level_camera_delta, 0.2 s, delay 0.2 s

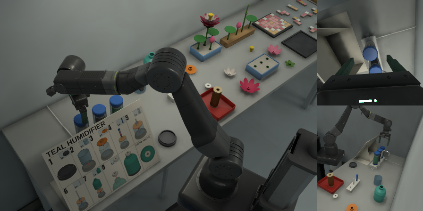R -247 1027 852, 0 100 0, -49 0 87, 99. Base. Camera 1251, 4 75 66, 100 -6 0

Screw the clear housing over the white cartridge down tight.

R527408490500499500511
